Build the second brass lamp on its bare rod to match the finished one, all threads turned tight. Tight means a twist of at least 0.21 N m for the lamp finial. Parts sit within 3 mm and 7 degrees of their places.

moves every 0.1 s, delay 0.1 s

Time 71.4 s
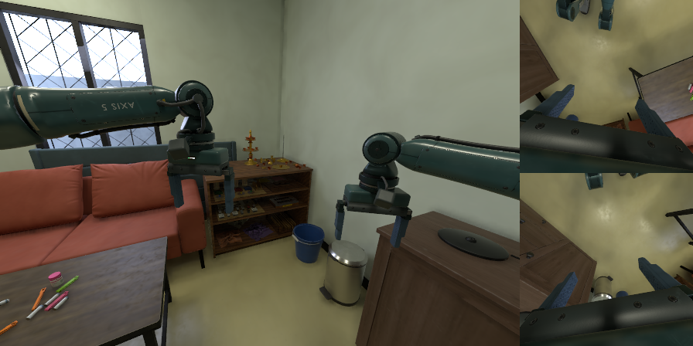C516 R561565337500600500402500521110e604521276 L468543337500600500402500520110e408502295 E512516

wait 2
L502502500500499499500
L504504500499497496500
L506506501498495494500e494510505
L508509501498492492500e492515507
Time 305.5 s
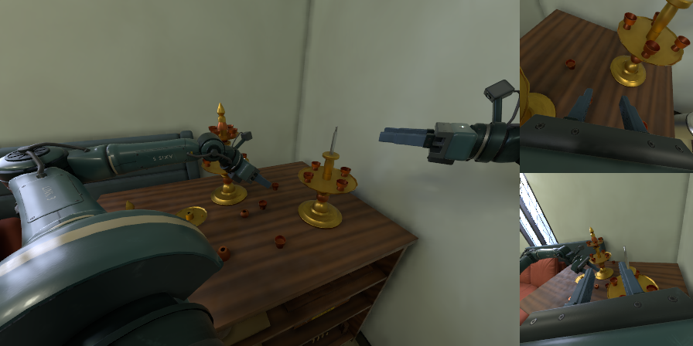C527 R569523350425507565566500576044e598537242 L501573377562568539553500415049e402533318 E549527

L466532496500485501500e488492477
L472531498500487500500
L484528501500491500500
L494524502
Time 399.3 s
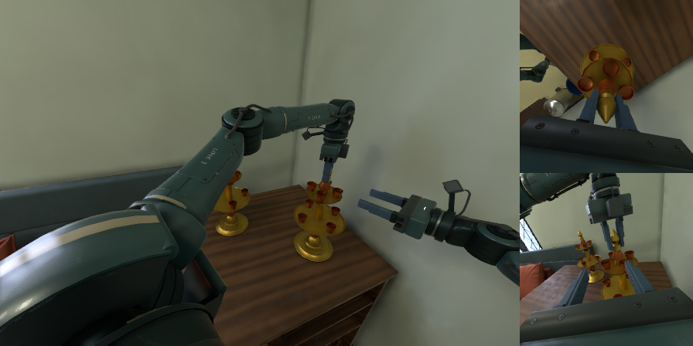C527 R571567349436507576577500564065e603565232 L555570381500600500559500581028e491521345 E549527

L500500499500558499500
L500500499500557499500e499500500
L500500499500558499500
L500500499500558499500
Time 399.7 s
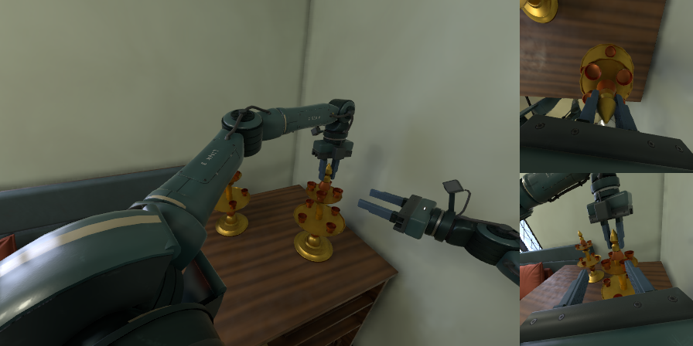C527 R571567349436507576577500564065e602565232 L555570381500600500600501510028e490522345 E549527

L500500499500557499500
L500500499500557499500
L500500499499557499500
L500500499499558499500
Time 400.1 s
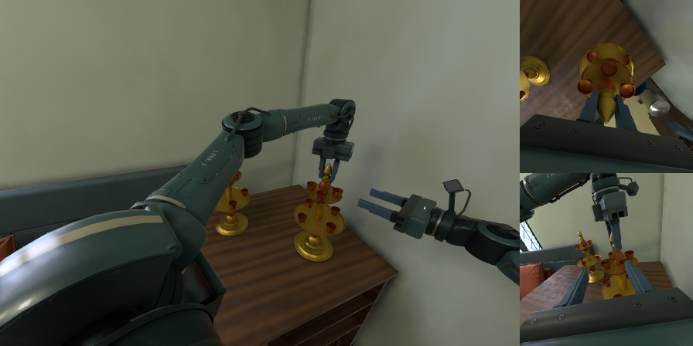C527 R571566349436507576577500564065e602565232 L555570381499600500574501433028e491523346 E549527

L500500499499558498500
L500500499499557498500
L500500498499558499500
L500500498499558499500
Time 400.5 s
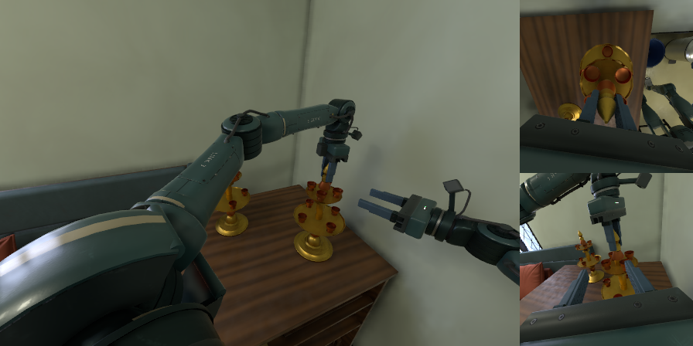C527 R571566349436507576577500564065e602565232 L555570381500600501500501400028e490525346 E549527

L500500498499558499500e500500501
L500500499499557500500
L500500499499557500500
L500500499499557500500
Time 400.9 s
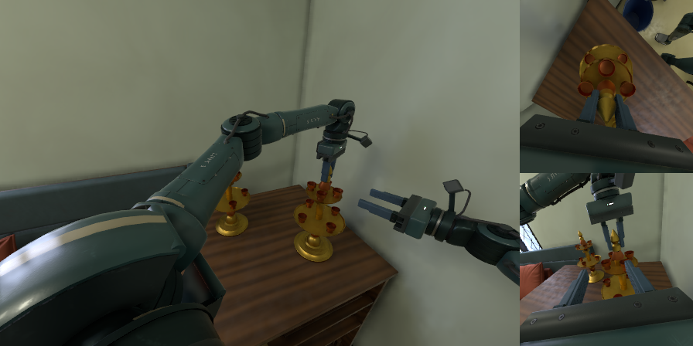C527 R571566349436507576577500564065e603565232 L555570381500600501425500433028e490525346 E549527

L499500499499558500500
L499500499499558500500
L500500499499556500500
L500500499500557499500
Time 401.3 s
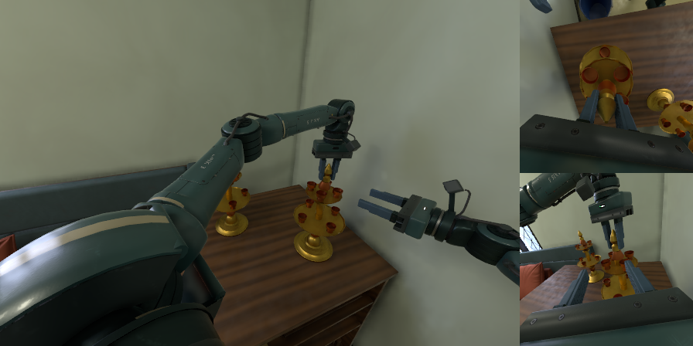C527 R571567349436507576577500564065e602565232 L555570381500600500401500512028e490527347 E549527

L500500499500556499500
L500500499499553499500
L500500499499534499500
L500500499499513499500
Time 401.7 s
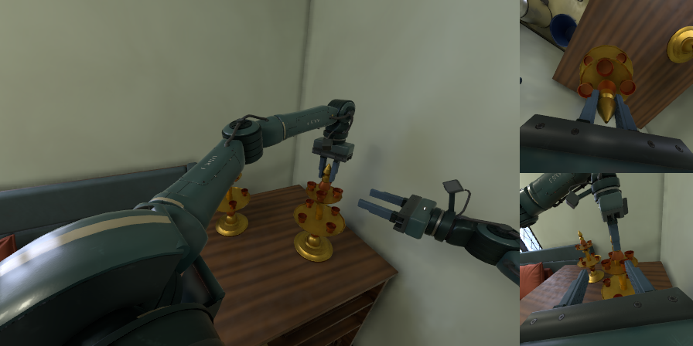C527 R571567349436507576577500564065e602565232 L555570381499600500437499577028e491528347 E549527

hold
hold
L500500499499500499510
L500500499499500499509
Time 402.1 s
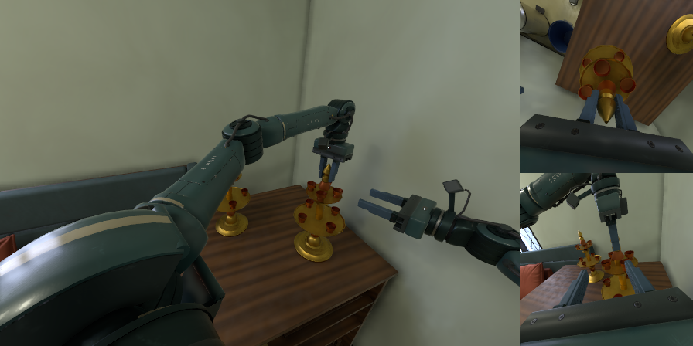C527 R571567349436507576577500564065e602565232 L555570381499600500441499581028e491528347 E549527

hold
L500500500500499500500
L500500500500496500500
L500500500500477500500e498496499
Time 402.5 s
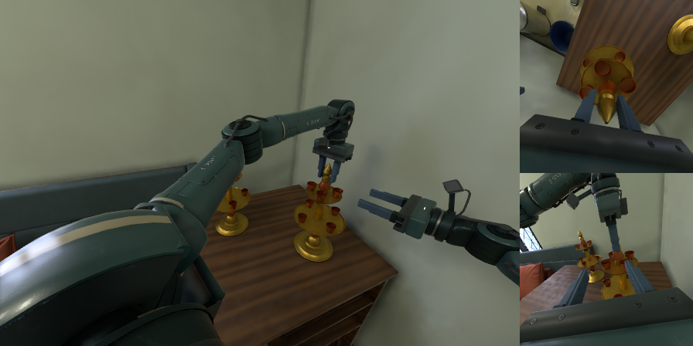C527 R571567349436507576577500564065e603565232 L555570381500600500440500580037e490528347 E549527

L500500500500455500500
L500499500500446501500
L500500500500443501500
L500500500500443500500
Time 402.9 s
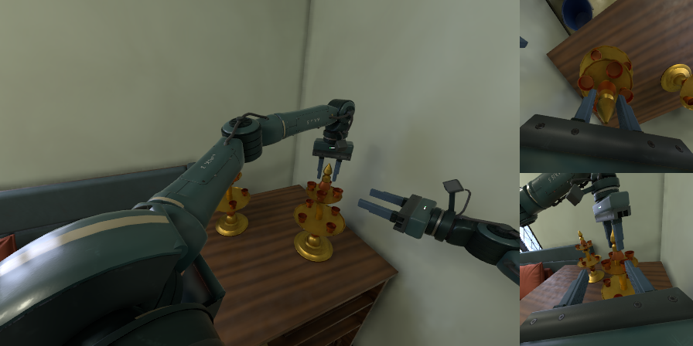C527 R571566349436507576577500564065e603565232 L555570381500600500404500529037e490526347 E549527

L500500500500443500500
L500500500500444500500
L500500500500444501500
L500500500500443501500
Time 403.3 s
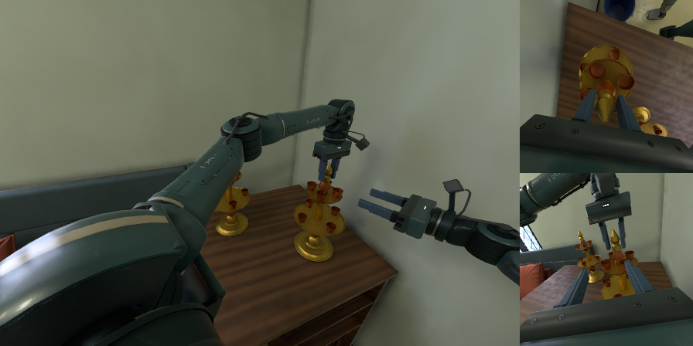C527 R571566349436507576577500564065e603565232 L555570381500600500409500458037e490526347 E549527

L500500500500443500500e501495500
L500500500500444500500
L500499500500444500500
L500500500500443501500
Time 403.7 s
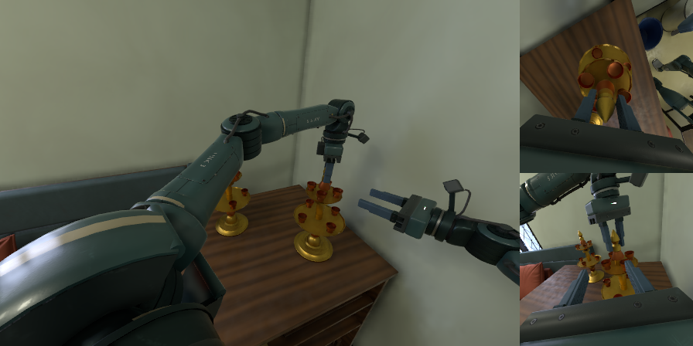C527 R571566349436507576577500564065e603565232 L555570381500600500481500402037e490525346 E549527

L500500500500443501500
L500500500500444500500
L500500500500444500500
L500500500500443501500e501495498
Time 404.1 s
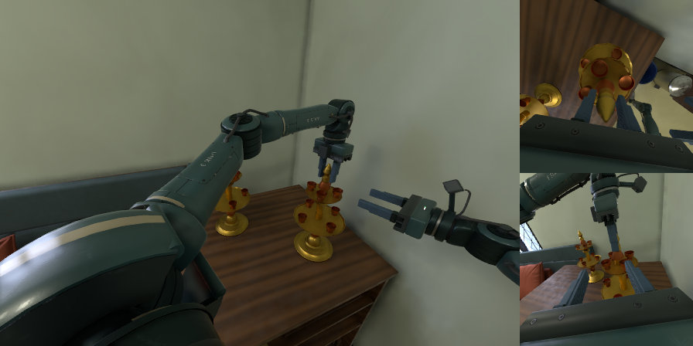C527 R571566349436507576577500564065e603565232 L555570381500600500560500420037e490524346 E549527

L501500500500443501500
L500499500500444500500
L500500500500444500500
L500500500500443501500
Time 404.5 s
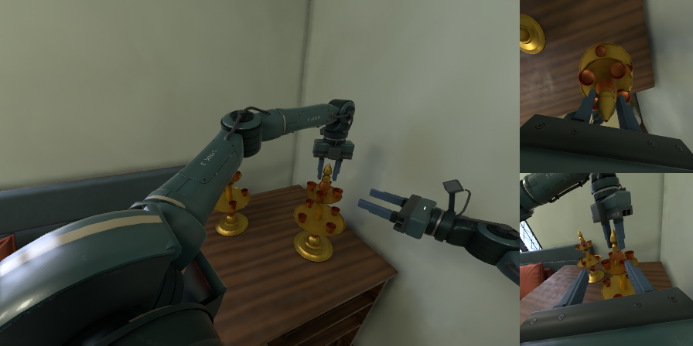C527 R571566349436507576577500564065e602565232 L555570381500600500600500491037e490523346 E549527

L500500500500444501500
L500500500500443500500
L500500500500443500500
L500500500500443501500e502494497
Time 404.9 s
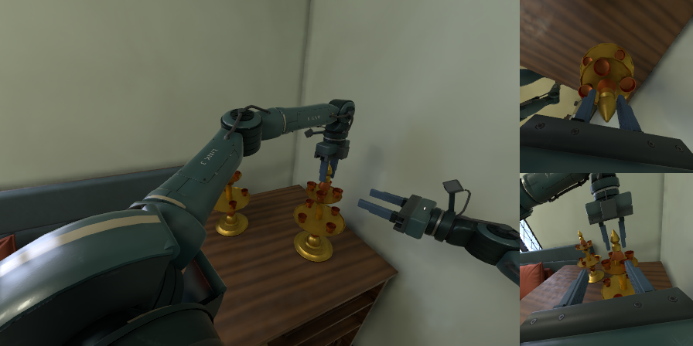C527 R571567349436507576577500564065e603565232 L555570381500600500574500567037e490522346 E549527

L500500500500443501500
L500499500500444500500
L500500500500447500500
L500500500499466500500
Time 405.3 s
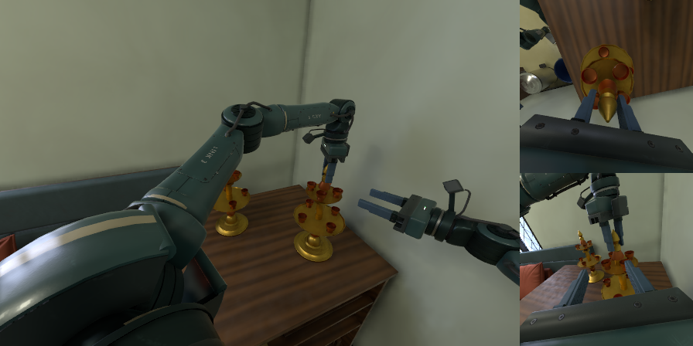C527 R571566349436507576577500564065e603565232 L555570381500600500500500600037e490520345 E549527

L500500500
L500500500500498500500
L500501500500500500463
hold
